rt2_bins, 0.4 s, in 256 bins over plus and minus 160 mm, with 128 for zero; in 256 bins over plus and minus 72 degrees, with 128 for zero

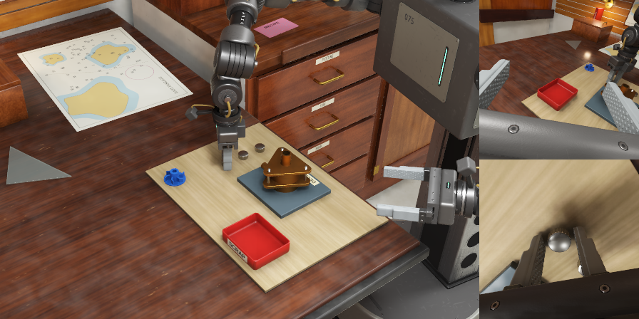R 586 -125 24, 0 0 -100, -35 -94 -1, 35. L 482 351 255, 74 -66 -11, -67 -74 -5, 110. Base. Camera 1146 1081 1065, -35 -71 -62, -90 44 1

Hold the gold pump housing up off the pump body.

0 128 128 168 128 128 145 174 128 128 128 128 128 128 0 128 128 128
